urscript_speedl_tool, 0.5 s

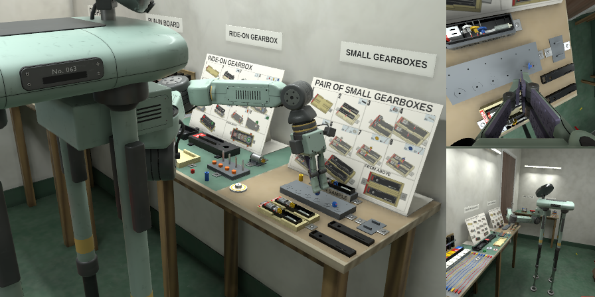R 250 554 1116, 25 95 -20, 36 -29 -89, 1. Base. Camera 628, 0 37 93, 100 1 0

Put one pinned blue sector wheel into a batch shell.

speedl(in_tool([-0.117, 0.025, -0.012, 0.19, -0.28, 1.23]), a=5)
rq_move(255)
set_base([0.000, 0.000, 0.000])
